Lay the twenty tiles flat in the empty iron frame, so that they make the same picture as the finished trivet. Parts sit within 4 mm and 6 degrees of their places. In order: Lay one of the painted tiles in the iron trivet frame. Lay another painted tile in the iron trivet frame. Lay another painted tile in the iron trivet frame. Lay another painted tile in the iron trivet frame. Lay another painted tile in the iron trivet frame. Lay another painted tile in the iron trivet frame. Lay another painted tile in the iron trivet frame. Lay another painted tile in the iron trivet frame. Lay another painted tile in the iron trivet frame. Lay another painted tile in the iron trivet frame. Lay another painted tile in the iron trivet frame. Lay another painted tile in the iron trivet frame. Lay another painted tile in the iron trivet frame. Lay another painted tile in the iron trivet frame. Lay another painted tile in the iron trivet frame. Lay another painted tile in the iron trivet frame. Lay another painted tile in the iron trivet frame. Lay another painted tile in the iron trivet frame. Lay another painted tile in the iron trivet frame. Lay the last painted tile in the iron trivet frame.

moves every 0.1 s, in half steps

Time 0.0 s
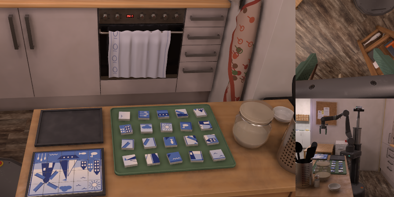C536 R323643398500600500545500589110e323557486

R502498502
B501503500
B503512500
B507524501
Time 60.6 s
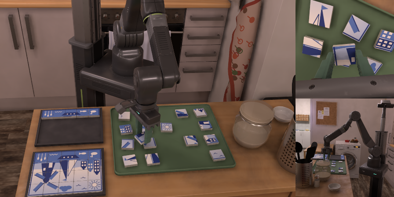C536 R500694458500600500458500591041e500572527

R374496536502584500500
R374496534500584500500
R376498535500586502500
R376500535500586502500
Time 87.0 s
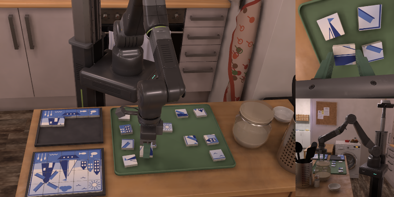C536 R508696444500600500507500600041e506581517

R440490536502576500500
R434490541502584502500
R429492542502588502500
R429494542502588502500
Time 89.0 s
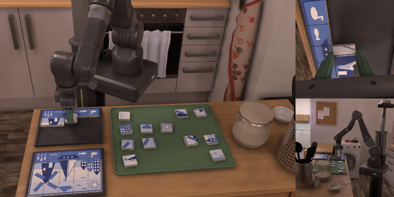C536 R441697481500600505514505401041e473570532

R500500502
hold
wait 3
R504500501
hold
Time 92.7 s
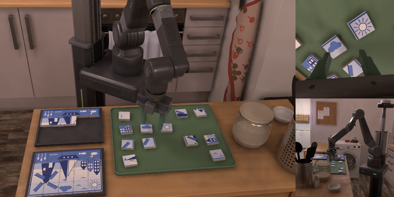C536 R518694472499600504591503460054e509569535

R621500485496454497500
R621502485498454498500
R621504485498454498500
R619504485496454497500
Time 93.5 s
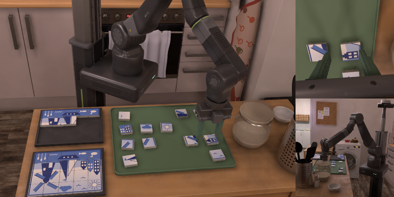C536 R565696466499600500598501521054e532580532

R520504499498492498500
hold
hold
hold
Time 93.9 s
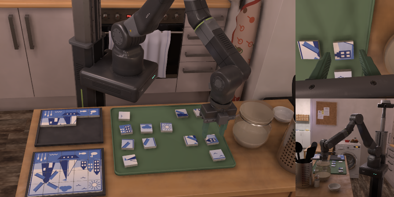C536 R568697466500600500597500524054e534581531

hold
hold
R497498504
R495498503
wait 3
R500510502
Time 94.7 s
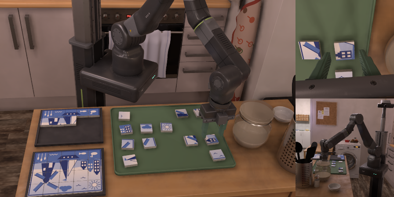C536 R567697466500600500597500524054e533581531

R500522502500502500500
R500522502
R500516502500500500483
hold
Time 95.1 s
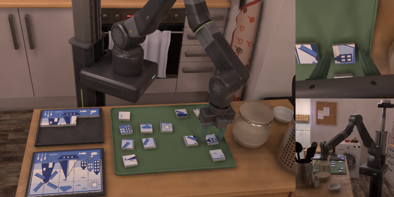C536 R567701466500600500597500524054e535583530

hold
hold
hold
hold
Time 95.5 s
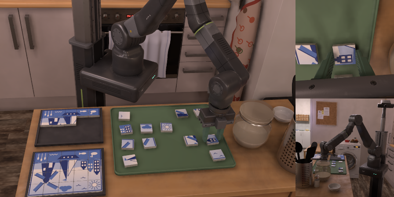C536 R567702466500600500597500524041e535584529

R497496504
R497482504
R492468503
R469470508500492500500
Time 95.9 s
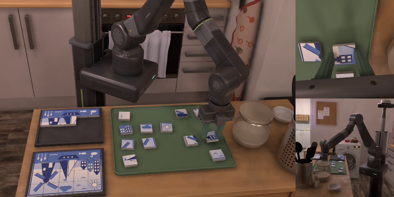C536 R566698466500600500597500525041e533582531

R444480510500480500500
R419486513500470500500
R403488516502464500500
R388490520502460500500
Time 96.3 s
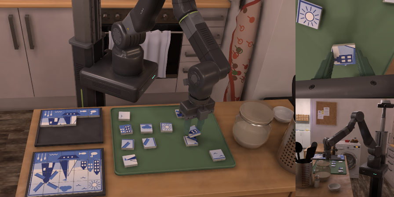C536 R547695469500600501588499547041e524575533

R378490521502456500500
R376492521502454502500
R376494521502454502500
R376496521502454500500
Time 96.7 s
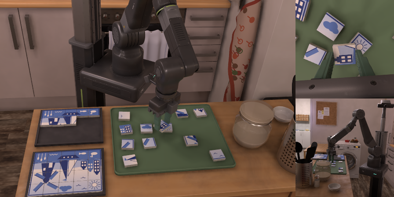C536 R520694473500600502567498574041e511570536

R376496521502454500500
R376496521500454500500
R376498521500454500500
R376500521502454500500
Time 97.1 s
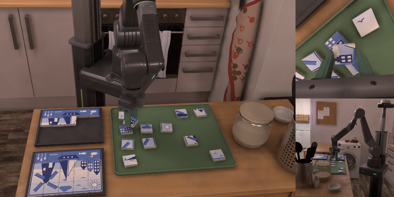C536 R492694477500600503537497593041e498566537

R376502521502454500500
R376504519502454500500
R380504519502454500500
R393506517502460500500
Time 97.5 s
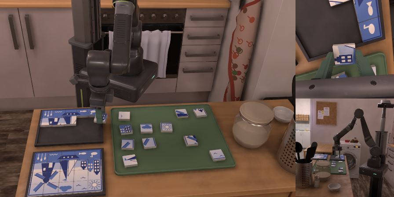C536 R465695481500600505503495600041e486566536

R409508515502466500500
R434510511500474500500
R456510508500484500500
R479506505500492502500
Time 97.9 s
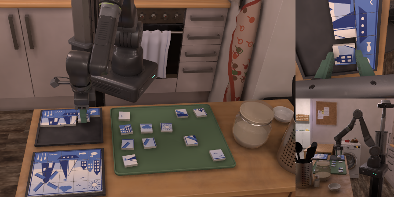C536 R452697483500600505487495599041e478568534

hold
R502498500
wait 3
R502500500
hold
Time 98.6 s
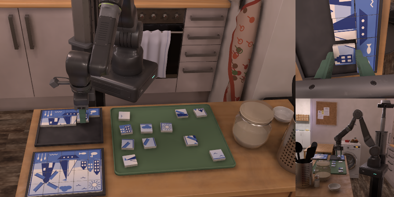C536 R452697483499600505486495599041e478568534

hold
hold
R500506502504500499500
R499514504506500499500
R497514506506500501500
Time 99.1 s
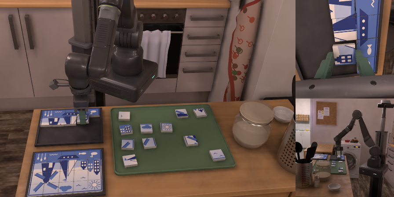C536 R452699483500600508486492599041e478569532

R495510507506500503500
R495506505
R497506504500500500513
hold
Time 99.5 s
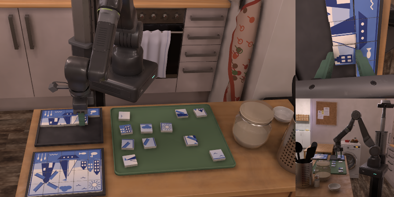C536 R451701484499599510486490599041e477570530

hold
hold
hold
hold
R504486501
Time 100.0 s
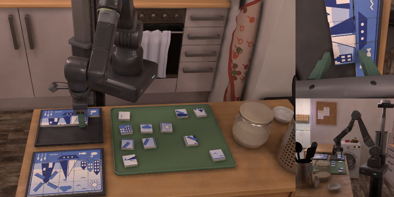C536 R451701484499599510486490599054e477570530

R508476499500502500500
R523474497498518502500
R537478493497538504500
R554482490497554504500
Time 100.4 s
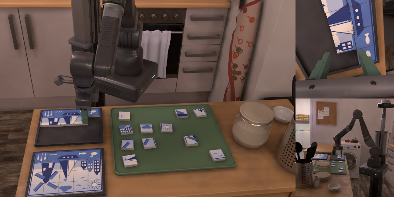C536 R457695482499600509506491599054e480568534

R567486485495568505500
R577490483493578505500
R583494484492584503500
R583498482493588503500
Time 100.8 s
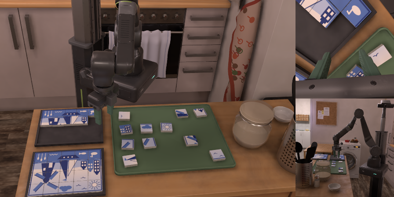C536 R474694478499600504562497579054e488566536

R581500483493588503500
R573504484494578501500
R562506489494566499500
R546512490496548499500
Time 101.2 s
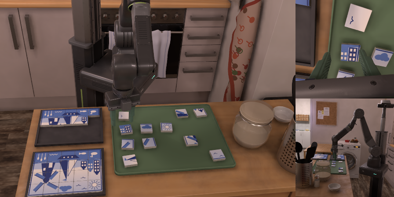C536 R490695475499600500595501531054e496567535

R529514494498532498500
R514508498498516498500
hold
hold
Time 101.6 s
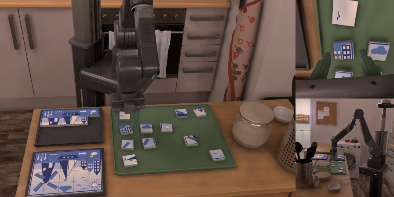C536 R492697474500600500597500524054e497568535

hold
R500500502
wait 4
R498512502
R498524502
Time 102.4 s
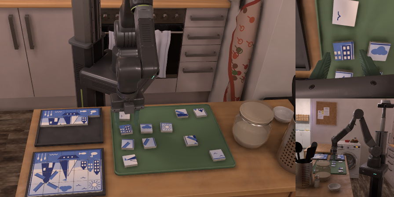C536 R491699474500600500597500525054e497569532

R500524502
R500516502
hold
hold
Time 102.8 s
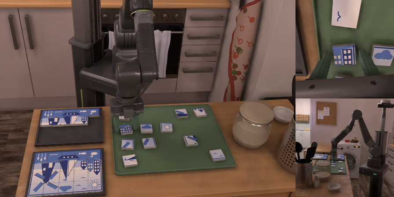C536 R491702474500600500597500525054e497570531

R502500502500500500483
hold
hold
R500498502
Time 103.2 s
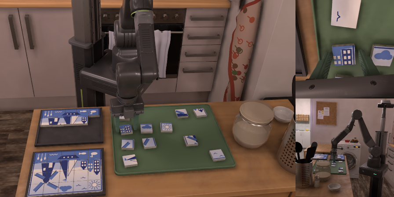C536 R491702474500600500597500525043e497570531

hold
hold
R500496502
R497482504500500500496
R493468505
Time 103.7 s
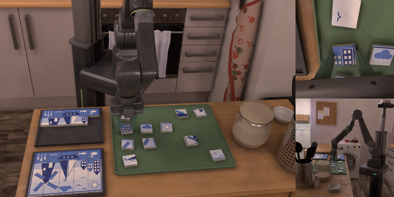C536 R491700474500600500597500525041e497569532

R476468511500502502500
R457476516500506502500
R434484523499508504500
R415490530499508506500
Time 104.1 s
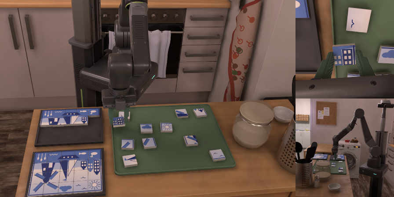C536 R482695477499600500598501521041e492566537

R406496533499510506500
R411502532499510506500
R436510523499506504500
R464516515499504504500
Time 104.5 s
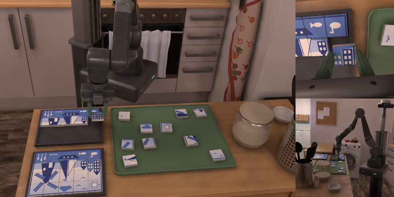C536 R464696483496600499599504515041e485565539

R485512506
hold
R500498502
hold
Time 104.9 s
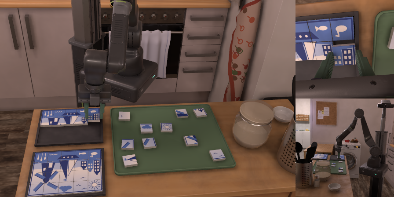C536 R461697484494600499599506514041e484565538

hold
hold
R501506504499500504500
R501514506499500508500
R501514506499500510500
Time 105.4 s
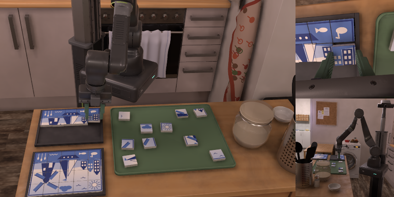C536 R461699485491600499599509514041e485566537

R499508506499500508500
R499504506
R499504504500500500513
hold
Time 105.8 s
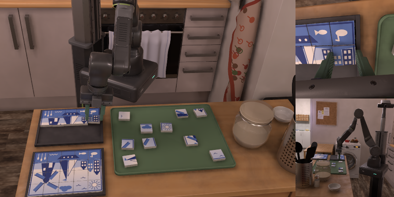C536 R461701485488599499598512514041e486566536

hold
hold
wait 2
R504488503
R510476501
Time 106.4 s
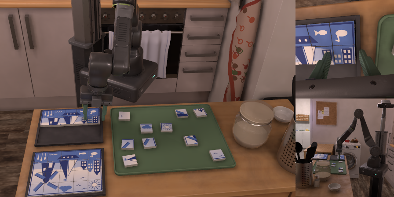C536 R462699485488599499598512514054e486565538

R531474494
R555480486500500498500
R580486479
R598490476501498496500
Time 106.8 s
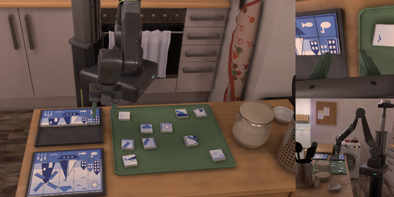C536 R475695482489599499598511514054e493565539

R613492474501498494500
R619492473501500494500
R624494469499500494500
R626496470499498494500
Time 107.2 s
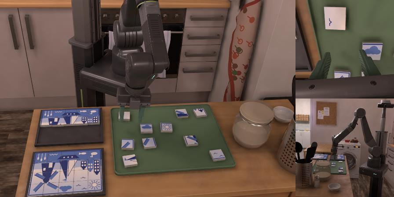C536 R498694476493600499599508515054e501566538

R626498470501498494500
R626500470501500494500
R624502469501500494500
R621504471501500494500
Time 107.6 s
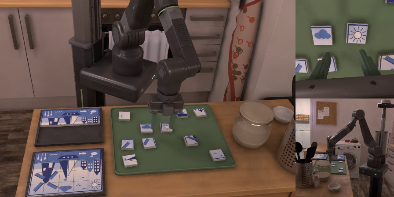C536 R526694469496600500599504516054e513571534

R609506475499500494500
R592508479499498494500
R565510485
R542510490
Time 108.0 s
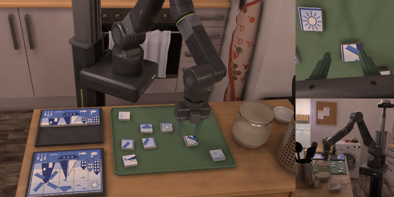C536 R546696464499600500599501516054e523577531

R521506497
hold
R498498502500500498500
hold
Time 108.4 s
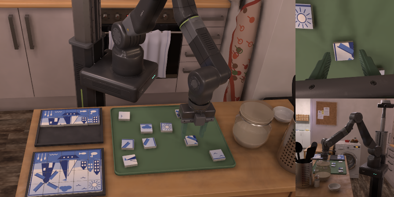C536 R549697463500600500599500516054e525578530

hold
hold
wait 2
R497496504
hold
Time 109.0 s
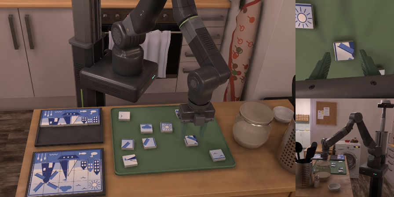C536 R549697463500600500599500516054e525578530

hold
hold
R499512504
R497522504500502500500
R498522502
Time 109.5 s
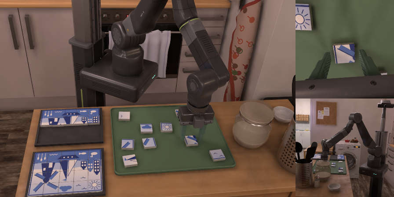C536 R549700464500600500599500516054e525579529

R498514502498500500483
R500506502
hold
hold
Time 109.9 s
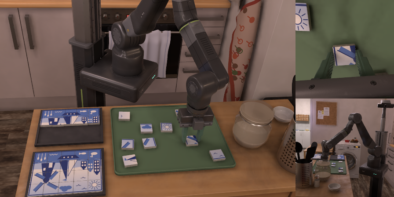C536 R549702463500600500599500516041e526580528

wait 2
R497496504500500500496
R495482503
R492468503
R471470504
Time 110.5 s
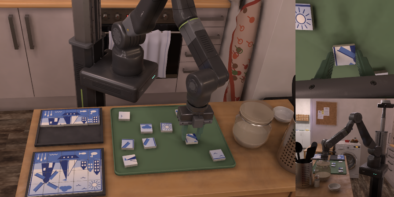C536 R548698464500600500599500516041e524578529

R445480504
R421486505
R402490506
R390492506500502500500
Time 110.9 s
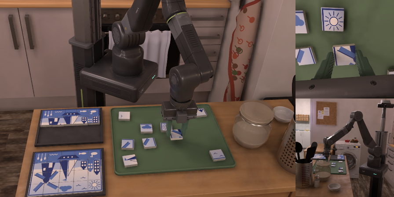C536 R532695464500600500599500516041e516574531

R382492507
R378492509
R378494509
R378494507
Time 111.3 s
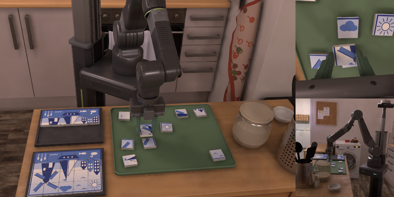C536 R505694465501600500599499515041e503570531

R378496507
R380496507
R380498507
R378500507
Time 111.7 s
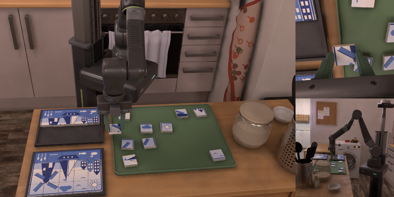C536 R478694466501600500599499515041e490569531

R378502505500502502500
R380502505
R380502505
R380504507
